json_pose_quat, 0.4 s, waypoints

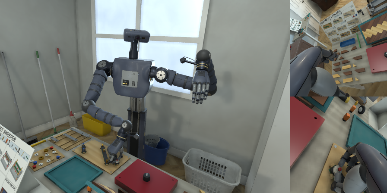R 469 63 21, -3 4 -100, 92 -39 -4, 7, tips 17 32 106, 18 62 108, 6 45 64, -10 41 58, -22 41 52. L 408 454 470, 0 0 -100, -100 0 0, 96, tips 15 12 123, 21 -106 124, 4 -106 125, -13 -107 122, -28 -104 102. Base. Camera 1260 415 718, -92 -24 -30, -27 96 6
{"right": {"position": [0.469, 0.063, 0.021], "rotation": [0.026, -0.832, -0.554, -0.001], "gripper": 0.007, "thumb": [0.017, 0.032, 0.106], "index": [0.018, 0.062, 0.108], "middle": [0.006, 0.045, 0.064], "ring": [-0.010, 0.041, 0.058], "little": [-0.022, 0.041, 0.052]}, "left": {"position": [0.408, 0.454, 0.470], "rotation": [0.000, 0.707, -0.707, 0.000], "gripper": 0.096, "thumb": [0.015, 0.012, 0.123], "index": [0.021, -0.106, 0.124], "middle": [0.004, -0.106, 0.125], "ring": [-0.013, -0.107, 0.122], "little": [-0.028, -0.104, 0.102]}, "base": [0.000, 0.000, 0.000]}

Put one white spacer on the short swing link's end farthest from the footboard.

{"right": {"position": [0.469, 0.063, 0.017], "gripper": 0.000, "thumb": [0.017, 0.034, 0.105], "index": [0.018, 0.058, 0.106], "ring": [-0.011, 0.042, 0.058], "little": [-0.021, 0.041, 0.052]}}
